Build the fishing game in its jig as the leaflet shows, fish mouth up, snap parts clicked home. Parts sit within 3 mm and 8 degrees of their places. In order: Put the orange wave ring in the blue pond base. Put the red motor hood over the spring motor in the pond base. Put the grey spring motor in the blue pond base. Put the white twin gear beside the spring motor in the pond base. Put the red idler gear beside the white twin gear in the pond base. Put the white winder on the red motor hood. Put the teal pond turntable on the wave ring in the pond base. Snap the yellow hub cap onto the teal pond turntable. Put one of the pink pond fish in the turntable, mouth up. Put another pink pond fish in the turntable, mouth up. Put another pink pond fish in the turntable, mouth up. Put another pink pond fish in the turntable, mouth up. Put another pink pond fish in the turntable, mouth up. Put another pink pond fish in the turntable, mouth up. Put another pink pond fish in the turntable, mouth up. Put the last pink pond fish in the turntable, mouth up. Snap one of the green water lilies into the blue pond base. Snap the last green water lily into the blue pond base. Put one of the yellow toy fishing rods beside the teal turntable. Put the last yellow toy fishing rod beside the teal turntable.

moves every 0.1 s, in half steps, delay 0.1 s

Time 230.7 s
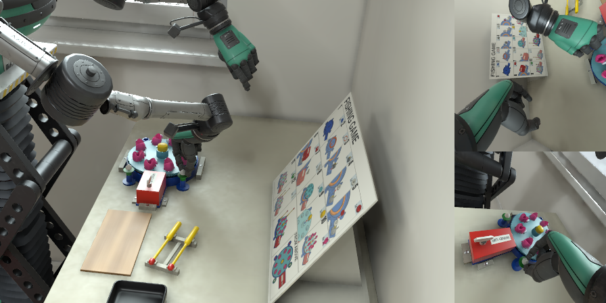C530 R485680531500600501444499583001t512532624i517554623m506543571r490541563l478540557e443600464 L516638570532589533452485587025t515481624i515426626m506456574r490460566l478461560e429600630

Rt504511497i501495498m500500497r500501498l500500498
R497528486t502505499i500497500m500500499r500500499l500500499
R497520489t500499500i500499500m500500502r500500501l500500501
R499510490i500501500m500500502
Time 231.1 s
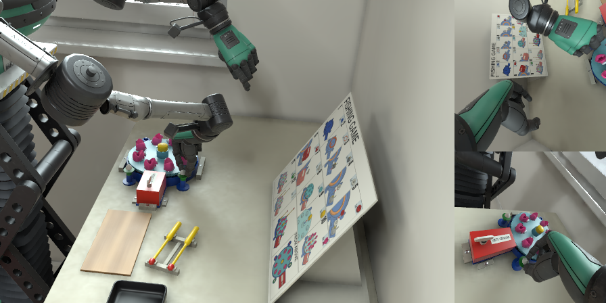C530 R485680531500600501444499583001t512533624i517554623m506544569r490541561l478540555e443600464 L516638570532589533452485587025t515481624i515426626m506456574r490460566l478461560e429600629

R497502492t500498500i500502500
R497498494t501497500i500502500
R497494497t501497500i500502500
R499490499t501492500i499511501m500500501r500500502l501500501
